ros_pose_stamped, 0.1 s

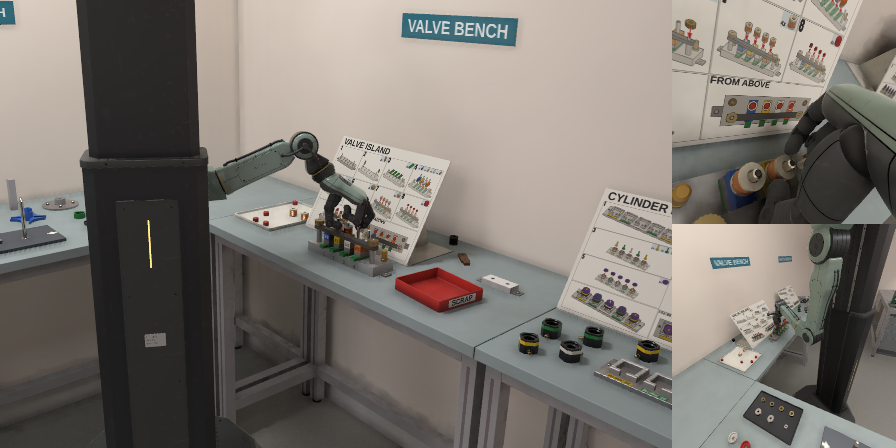R 62 -503 76, 0 1 -100, -27 -96 -1, 19, tips 23 29 129, 23 81 130, 8 53 78, -13 51 69. Base. Camera -1638 -74 666, 93 -21 -31, -22 -98 3
pose: {position: {x: 0.0621, y: -0.5030, z: 0.0761}, orientation: {x: -0.991, y: 0.137, z: 0.001, w: 0.003}}
gripper: {position: 0.0191}
thumb: {thumb_x: 0.0227, thumb_y: 0.0289, thumb_z: 0.1293}
index: {index_x: 0.0233, index_y: 0.0811, index_z: 0.1303}
middle: {middle_x: 0.0082, middle_y: 0.0531, middle_z: 0.0784}
ring: {ring_x: -0.0133, ring_y: 0.0510, ring_z: 0.0691}
base: {forward: 0.0000, left: 0.0000, turn_left: 0.000}

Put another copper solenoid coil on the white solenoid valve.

pose: {position: {x: 0.0621, y: -0.5031, z: 0.0771}, orientation: {x: -0.991, y: 0.137, z: 0.001, w: 0.003}}
gripper: {position: 0.0192}
thumb: {thumb_x: 0.0226, thumb_y: 0.0297, thumb_z: 0.1284}
index: {index_x: 0.0228, index_y: 0.0836, index_z: 0.1300}
middle: {middle_x: 0.0082, middle_y: 0.0533, middle_z: 0.0854}
ring: {ring_x: -0.0133, ring_y: 0.0501, ring_z: 0.0757}
